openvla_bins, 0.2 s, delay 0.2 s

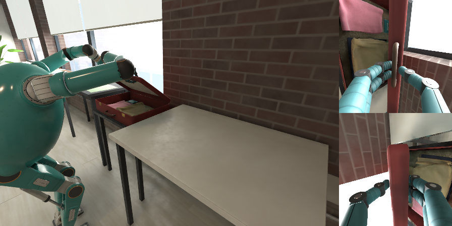R -240 -243 1143, 53 35 77, -42 90 -12, 21, tips 0 -18 145, 12 19 146, -12 20 146. L -414 -308 1246, 49 43 76, 47 -86 19, 10, tips 0 15 146, 12 -13 147, -12 -13 147. Base. Camera 552, 0 -92 -38

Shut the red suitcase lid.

128 128 128 128 128 128 12 128 128 128 128 128 128 128 128 128 127 127 127 128 128 128 0 128 127 128 128 129 128 128 129 128 128 128 128
